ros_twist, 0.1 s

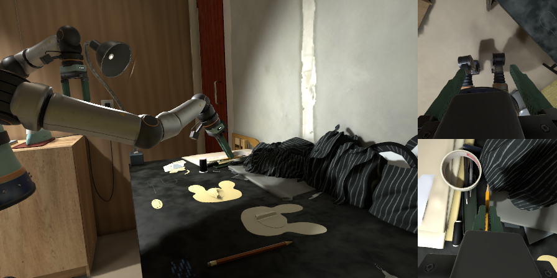R 642 -479 53, 41 -28 -87, -59 -80 -2, 5. L 342 -65 255, 0 0 -100, 0 -100 0, 80. Camera -241 -841 266, 88 45 -16, 44 -89 -5

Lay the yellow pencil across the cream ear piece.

right_twist: {linear: {x: 0.000, y: 0.000, z: 0.000}, angular: {x: 0.00, y: 0.00, z: 0.00}}
right_gripper: {position: 0.000}
left_twist: {linear: {x: 0.000, y: 0.000, z: 0.000}, angular: {x: 0.00, y: 0.00, z: 0.00}}
left_gripper: {position: 0.080}
